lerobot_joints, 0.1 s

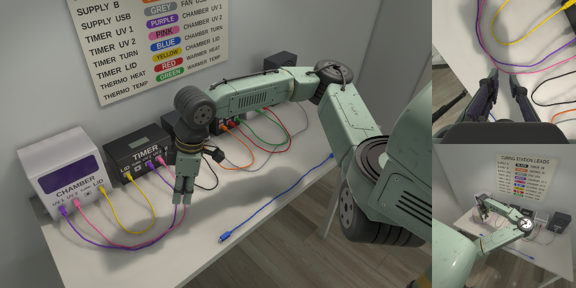R joints 46 96 -79 127 99 -83 25, 598 165 93, 7 21 -98, 84 -54 -6, 22. Torso joints 592. Base. Camera 156 394 647, 61 -48 -63, -63 -77 -3
{"j1.pos": 46.5, "j2.pos": 96.0, "j3.pos": -78.9, "j4.pos": 127.3, "j5.pos": 99.4, "j6.pos": -82.6, "j7.pos": 25.0, "grip.pos": 18, "t1.pos": 591.6, "forward.pos": 0.0, "left.pos": 0.0, "turn_left.pos": 0.0}

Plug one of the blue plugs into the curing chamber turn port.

{"j1.pos": 50.0, "j2.pos": 93.3, "j3.pos": -77.5, "j4.pos": 132.8, "j5.pos": 102.9, "j6.pos": -84.3, "j7.pos": 12.5, "grip.pos": 18, "t1.pos": 592.0, "forward.pos": 0.2, "left.pos": 0.0, "turn_left.pos": 0.0}
